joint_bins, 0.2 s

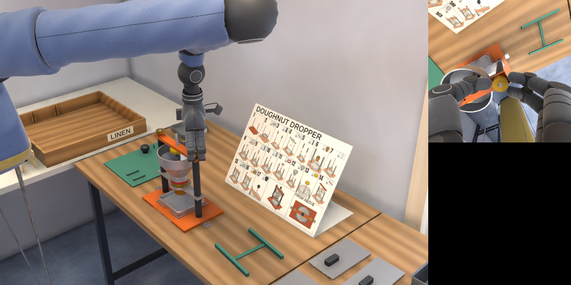R joints 104 50 -122 124 -67 -4 -73, 601 -283 241, -1 0 -100, -59 -81 0, 28, tips 0 -26 159, 15 24 160, -15 25 160. Torso joints 888. Base. Camera -269 -1366 1036, 58 66 -48, 74 -67 -3

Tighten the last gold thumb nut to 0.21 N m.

132 127 123 129 132 128 54 47 128 128 128 128 128 128 128 128 128 127 128 128 128
